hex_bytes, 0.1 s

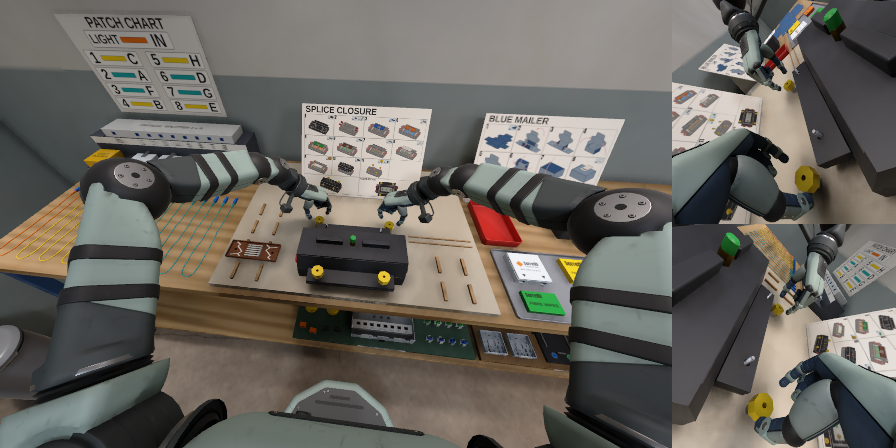R 165 507 459, 0 100 -1, -85 1 53, 27, tips 13 12 104, 13 67 105, 5 36 62, -9 34 55. L -54 507 483, 0 100 1, -95 0 -33, 28, tips 13 -11 104, 13 -67 105, 5 -36 62, -8 -34 55. Base. Head 6 49. Camera 583, 0 75 66, 100 0 0

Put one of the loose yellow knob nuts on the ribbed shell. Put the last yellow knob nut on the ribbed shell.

7F47F7831801803839AFA7FF81D8018017E78008008008008008008008098028247FF8037C8B087FB7D880A7FD81D803800800800800800800800800800800800
